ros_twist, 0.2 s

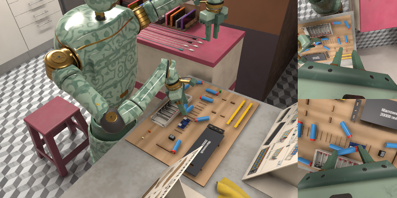R 487 40 77, 30 15 -94, 48 -88 1, 64. L 472 275 300, 0 0 -100, 37 93 0, 29. Base. Camera 916 -653 851, -51 55 -66, 78 62 -8

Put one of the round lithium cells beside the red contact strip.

right_twist: {linear: {x: -0.109, y: 0.173, z: -0.006}, angular: {x: -0.33, y: 0.38, z: 1.52}}
right_gripper: {position: 0.053}
left_twist: {linear: {x: 0.000, y: 0.000, z: 0.000}, angular: {x: 0.00, y: 0.00, z: 0.00}}
left_gripper: {position: 0.029}
cmd_vel: {linear: {x: 0.000, y: 0.000}, angular: {z: 0.00}}
